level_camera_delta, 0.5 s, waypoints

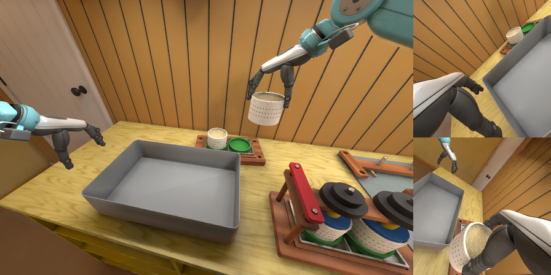R 178 146 393, 0 100 -1, -78 0 63, 89, tips 15 -5 125, 21 102 125, 4 97 126. L -355 273 304, 0 100 0, -23 0 -97, 86, tips 15 4 124, 21 -96 127, 5 -98 125. Base. Head -8 36. Camera 477, 0 59 81, 100 0 0

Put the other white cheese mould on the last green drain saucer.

R486653609496521499484t501523502i499486503m500490499 L500500500500500500499t500500500i501496498m500500500 B500500500
